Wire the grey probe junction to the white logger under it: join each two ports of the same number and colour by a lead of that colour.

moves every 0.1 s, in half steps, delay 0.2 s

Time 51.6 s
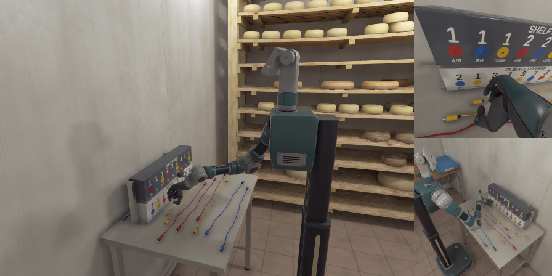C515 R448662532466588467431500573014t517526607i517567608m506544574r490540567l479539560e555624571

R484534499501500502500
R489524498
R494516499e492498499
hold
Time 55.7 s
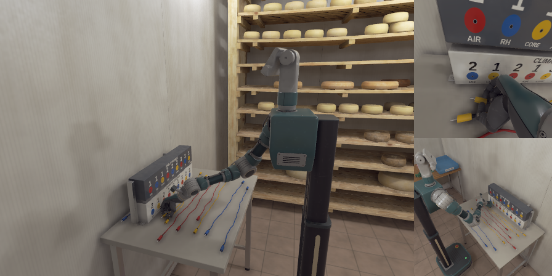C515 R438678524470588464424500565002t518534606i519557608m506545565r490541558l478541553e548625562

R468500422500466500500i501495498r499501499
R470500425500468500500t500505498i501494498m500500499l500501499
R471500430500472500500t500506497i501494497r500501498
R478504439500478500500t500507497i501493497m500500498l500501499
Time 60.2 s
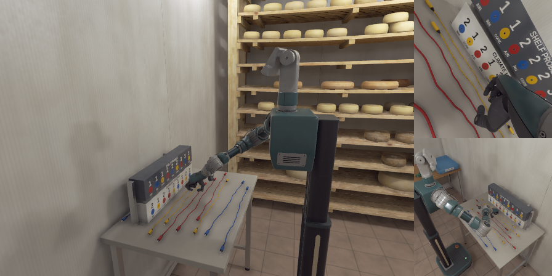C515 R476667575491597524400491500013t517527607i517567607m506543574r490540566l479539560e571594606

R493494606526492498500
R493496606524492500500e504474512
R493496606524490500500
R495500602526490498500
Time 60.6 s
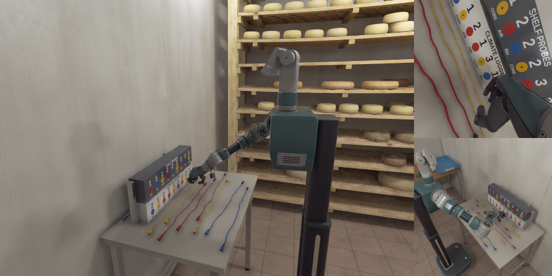C515 R476667595491592539401493492013t517527607i517567607m506543574r490540566l479539560e575588610

R496508592526492498500
R495518578524492500500
R494530559524492500500
R497532540522492499500
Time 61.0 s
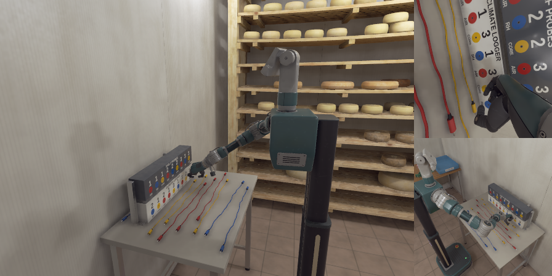C515 R474667621488582556401497484013t517527607i517567607m506543574r490540566l479539560e575585611

R498524524516494501500
R499512513508496501500
hold
R500500500
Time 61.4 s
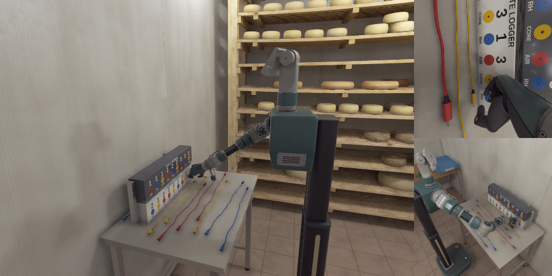C515 R472673631485573567402500478013t517527607i517567607m506543574r490540566l479539560e573590609

hold
hold
hold
hold
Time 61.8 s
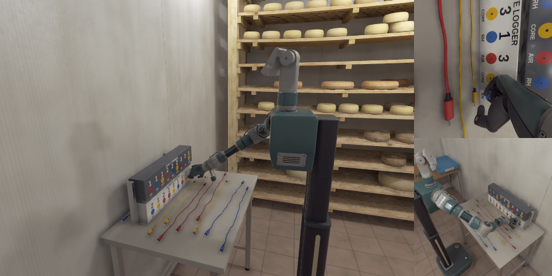C515 R472674632484572567403500477013t517527607i517567607m506543574r490540566l479539560e573591608

R499506496503502500500
R495514496503504500500
R494522495500504500500
R496524498500504500500
R499524496
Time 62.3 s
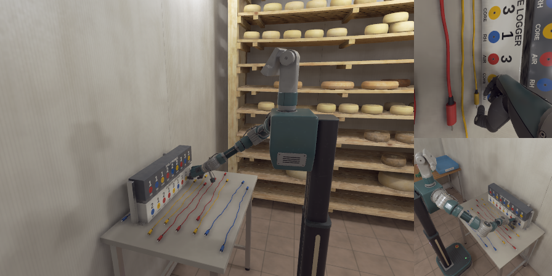C515 R471676632485572568402500479013t517527607i517567607m506543574r490540566l479539560e572593607

R500520497
R500514497
R503510498t500503500i500498500
R503506498t501505500i500496500
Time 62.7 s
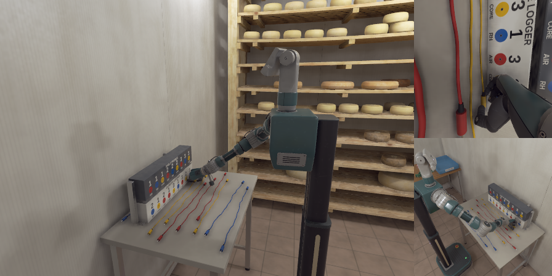C515 R471680632486572569402500480013t517527606i517567607m506543574r490540566l479539560e569596605

R503504498
R503502498i500496500
Ri501496500
Ri501496501
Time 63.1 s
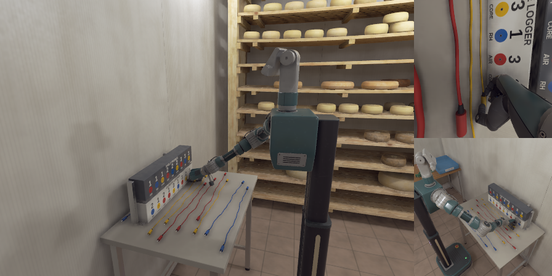C515 R470680631486572568402500480008t517531606i518565607m506543574r490540566l479539560e569597604

R503500498t501502501i501496501
Ri500495500
Rt500503500i500495500
R506500498t500503500i500499500
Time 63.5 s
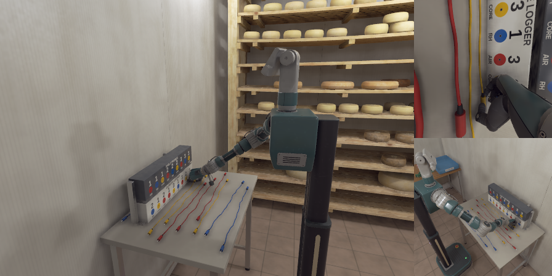C515 R470680631486572568402500480005t517532607i518562608m506543574r490540566l479539560e569597605

Rt501501499i501498499
Rt501503497i501495497m500500497r500500497l500500498
Rt501505496i501492496l501500497
Ri501494497m500500497r500500497
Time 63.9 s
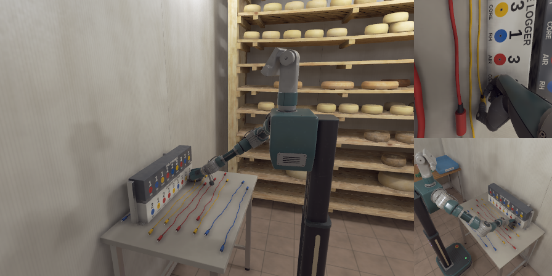C515 R471680631486572568402500480003t517534606i518560608m506543574r490540566l479539560e570596605

Rt501505498i501496499m500500497r500500497l501501497
Rt500503499i500498500m500500497r500500497
Rt501503499i500497500m500500497r500500497l500500498
Rt501504498i500496499m500500497r500500497l500500498
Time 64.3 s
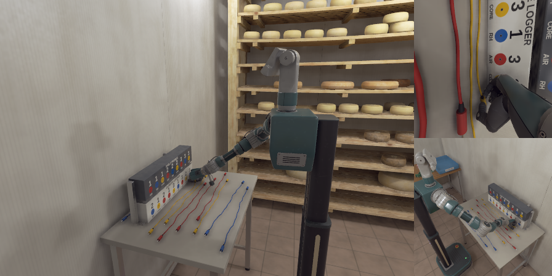C515 R471680631486572568402500480002t517534606i519558607m506544570r490540562l479540556e570596605

R502492493t501503499i500498499m500500497l500500498
R503484488i501497499m500500497r500501498l500501498
R504470475500496500500i500498499m500501498
R507460462500492500500i500497499l500501499
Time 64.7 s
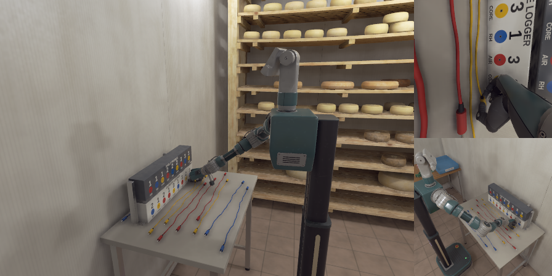C515 R471680631486572568402500480002t518534606i518558607m506544566r491540559l479540553e570596605

R509450451500484500500r499502500
R509448441500474500500
R508454432500466500500t500504498
R505466425500462500500
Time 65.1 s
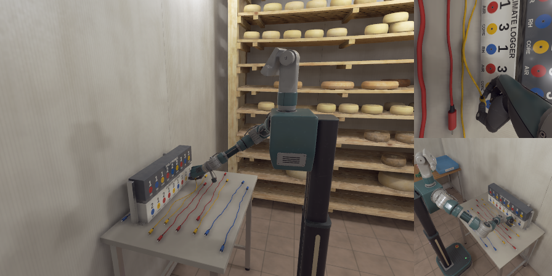C515 R472671623481572567404500472002t518534606i518558607m506544564r490542558l479541552e574591608

R500480418500460500500t501505498i501496499r500500499
R494492413500460500500t501504498i501497499
R493502409500460500500
R493504409499458498500i500497499
